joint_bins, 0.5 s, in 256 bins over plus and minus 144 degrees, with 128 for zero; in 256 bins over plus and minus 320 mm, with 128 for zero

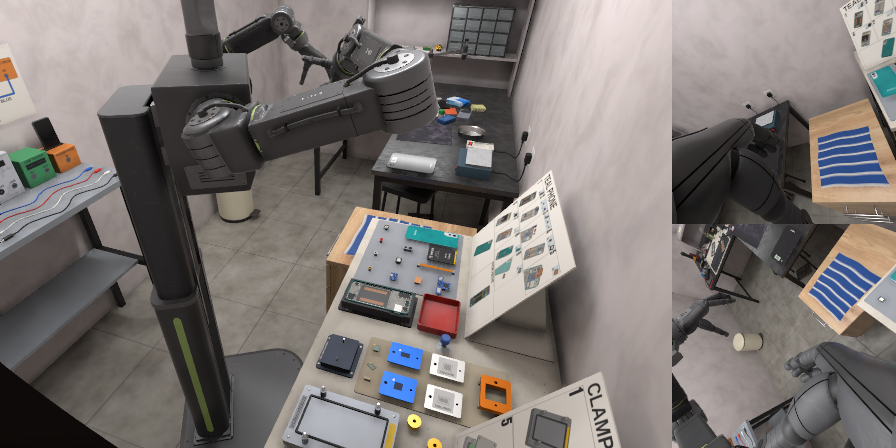R joints 110 25 -90 116 -42 39 -78, 287 144 491, -73 68 -10, 45 36 -81, 81, tips 13 -10 103, 18 89 104, 3 90 105, -11 90 102, -24 88 86. L joints -66 67 95 129 89 -81 16, 339 440 396, 0 0 -100, -100 0 0, 81, tips 13 10 103, 18 -89 104, 3 -90 105, -11 -90 102, -24 -88 86. Torso joints 864. Base. Camera 137 -860 742, 17 81 -57, 98 -20 1

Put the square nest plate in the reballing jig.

100 138 145 128 157 107 132 255 128 128 128 128 128 128 128 128 128 128 128 128 128 128 128 128 128 128 128 128 128 128 255 128 128 128 128 128 128 128 128 128 128 128 128 128 128 128 128 128 128 128
